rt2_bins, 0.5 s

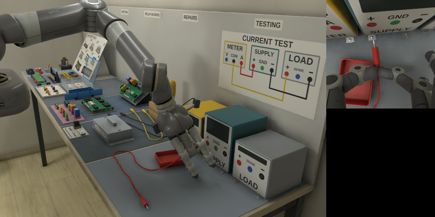R 559 -311 51, 38 -13 -92, -22 -97 5, 0, tips 0 -16 159, 30 94 176, 0 4 161, -30 94 176. Base. Camera 26 -950 509, 53 77 -35, 83 -56 0

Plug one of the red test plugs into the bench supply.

0 126 127 129 129 134 126 255 128 125 130 128 127 129 128 134 133 128 127 128 128 128 128
